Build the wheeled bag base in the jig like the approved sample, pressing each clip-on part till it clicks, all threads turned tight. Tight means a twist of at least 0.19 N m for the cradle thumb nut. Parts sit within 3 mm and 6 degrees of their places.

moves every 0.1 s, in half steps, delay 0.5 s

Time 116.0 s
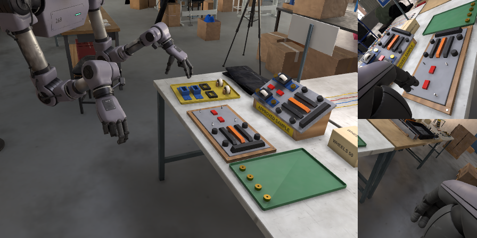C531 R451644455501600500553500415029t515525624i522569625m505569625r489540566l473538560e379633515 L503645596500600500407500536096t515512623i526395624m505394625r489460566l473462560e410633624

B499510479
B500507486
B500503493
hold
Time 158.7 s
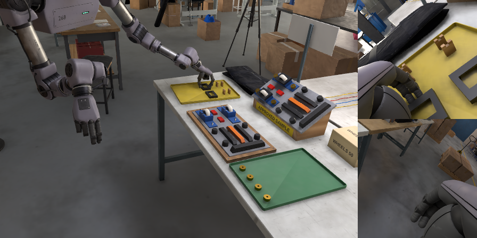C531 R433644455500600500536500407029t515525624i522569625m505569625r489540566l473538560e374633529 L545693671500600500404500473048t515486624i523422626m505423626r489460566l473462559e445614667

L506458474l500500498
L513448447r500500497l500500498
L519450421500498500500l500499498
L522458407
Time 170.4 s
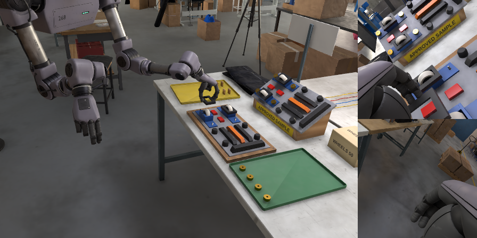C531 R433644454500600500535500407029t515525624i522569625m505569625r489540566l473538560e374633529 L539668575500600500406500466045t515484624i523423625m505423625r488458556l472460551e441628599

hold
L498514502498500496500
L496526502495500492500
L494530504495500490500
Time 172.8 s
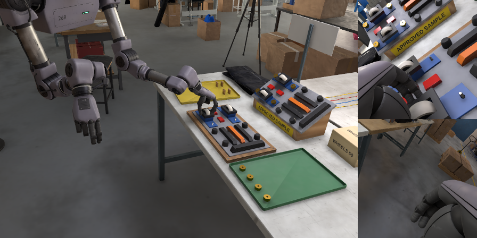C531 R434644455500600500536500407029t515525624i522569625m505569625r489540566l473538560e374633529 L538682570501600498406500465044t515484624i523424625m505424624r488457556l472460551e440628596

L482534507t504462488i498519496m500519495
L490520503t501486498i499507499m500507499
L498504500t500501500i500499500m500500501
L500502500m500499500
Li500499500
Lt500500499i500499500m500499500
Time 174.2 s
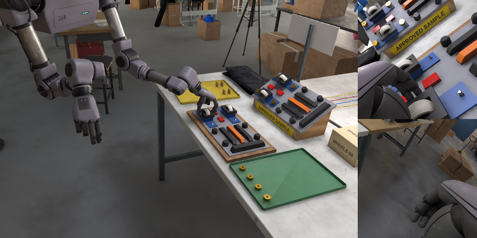C531 R433644455500600500536500407029t515525624i522569625m505569625r489540566l473538560e374633529 L538683570500600498406500465057t514489624i524417625m505418625r488458558l472461552e441627596

L446426527502516502500r500500501
L442428530502514502500
L442428530502514500500
L442428530502516500500
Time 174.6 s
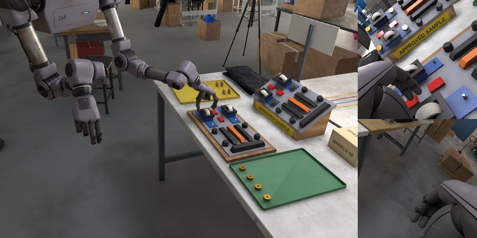C531 R433644455500600500536500407029t515525624i522569625m505569625r489540566l473538560e374633529 L536675571501600498405500468061t515491624i524415625m505415625r489460565l473462558e439628597

L444432528500514502500
L452442525500512502500
L465458518502510502500
L479476511
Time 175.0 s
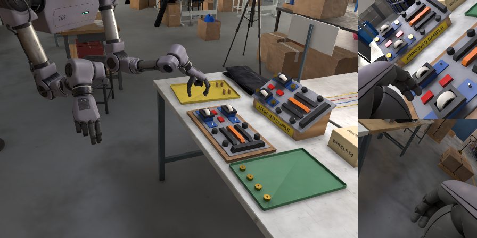C531 R433644455500600500536500407029t515525624i522569625m505569625r489540566l473538560e374633529 L524659577500600499402500478060t515491624i524416625m505416625r489460566l473462560e429631601

hold
hold
hold
B500500502
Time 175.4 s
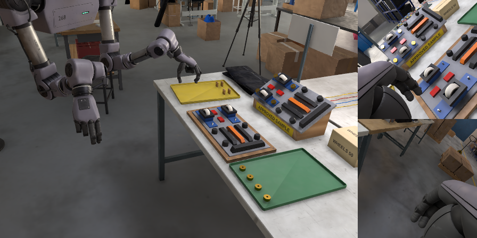C531 R433644455500600500536500407029t515525624i522569625m505569625r489540566l473538560e374633529 L513645582500600500401500488059t515491624i524416625m505416625r489460566l473462560e420633603

B500498507
B501496514
B501495521
B502493529
B502492536
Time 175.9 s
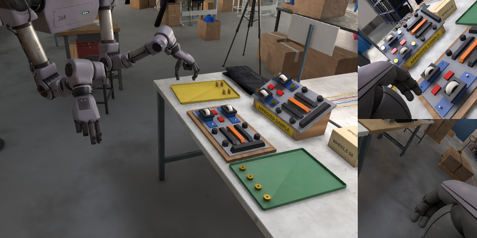C531 R433644455500600500536500407029t515525624i522569625m505569625r489540566l473538560e374633529 L512643583500600500401500490059t515491624i524416625m505416625r489460566l473462560e419633603

B503490543
B503488550
B504487554
B504486560
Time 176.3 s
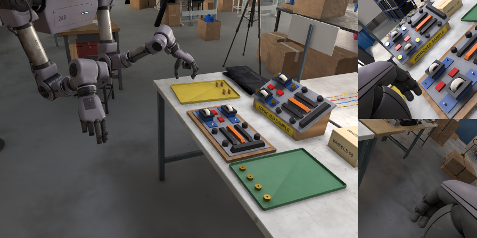C531 R439644456500600500540500408029t515525624i522569625m505569625r489540566l473538560e375633527 L511643588500600500401500485059t515491624i524416625m505416625r489460566l473462560e418633603

B505485566
B505484569
B505483573
B505482577
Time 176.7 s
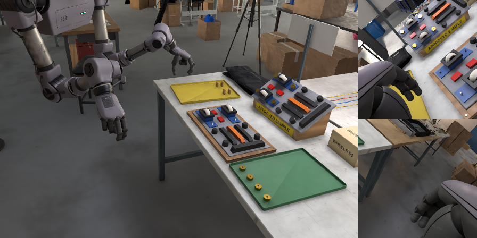C531 R453644460500600500552500415029t515525624i522569625m505569625r489540566l473538560e380633523 L507643601500600500404500472059t515491624i524416625m505416625r489460566l473462560e413633604

B506481580
B506481581
B506481582
B506481584
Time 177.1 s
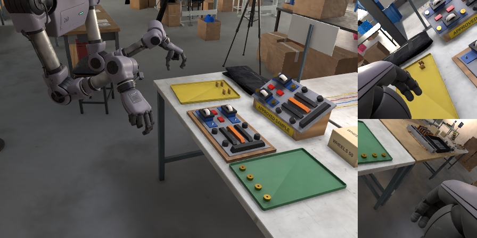C531 R474644471500600500568500427029t515525624i522569625m505569625r489540566l473538560e389633518 L498643620500600500412499453059t515491624i524416625m505416625r489460566l473462560e406633603

B506481585
B506481584
B506481581
B506481579
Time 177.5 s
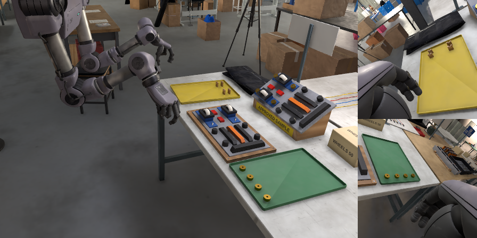C531 R495644489500600500584500445029t515525624i522569625m505569625r489540566l473538560e401633514 L482643639500600499426499433059t515491624i524416625m505416625r489460566l473462560e397633601

B505482575
B505483573
B505484569
B505485567
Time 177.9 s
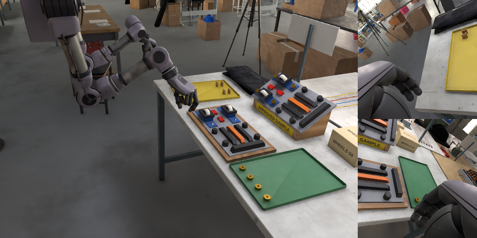C531 R511644513500600500595500469029t515525624i522569625m505569625r489540566l473538560e415633513 L461643655500600499445499416059t515491624i524416625m505416625r489460566l473462560e388633596

B504486561
B503487555
B503488549
B503490543
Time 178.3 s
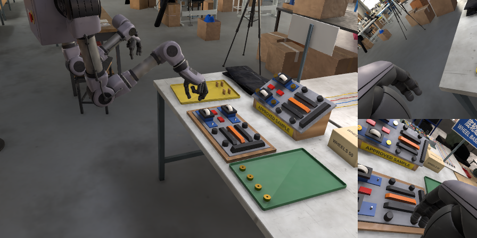C531 R521644537500600500600500491029t515525624i522569625m505569625r489540566l473538560e427633515 L439643663500600499465499406059t515491624i524416625m505416625r489460566l473462560e382633590

B502492537
B502493529
B501495522
B501496515
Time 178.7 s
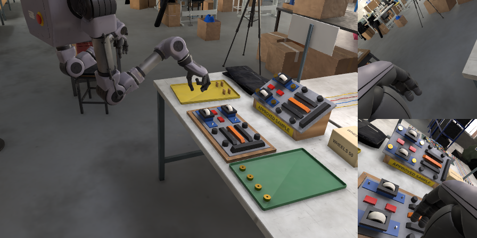C531 R524644556500600500600500509029t515525624i522569625m505569625r489540566l473538560e436633519 L422643667500600499483499402059t515491624i524416625m505416625r489460566l473462560e378633584

hold
hold
hold
hold
